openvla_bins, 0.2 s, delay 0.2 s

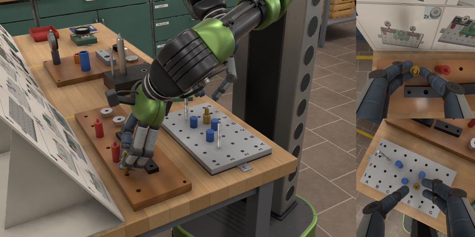R 68 -61 877, -20 97 16, -85 -25 46, 23, tips 0 -21 146, 12 19 147, -12 20 147. L -95 76 729, -37 88 29, -40 -43 81, 10, tips 0 15 145, 12 -14 147, -12 -12 147. Base. Camera 468, -3 -88 -48

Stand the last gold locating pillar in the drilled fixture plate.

105 129 123 127 118 121 46 128 128 128 128 128 128 128 128 128 145 117 135 130 109 113 0 128 128 128 128 128 128 128 128 128 128 128 128
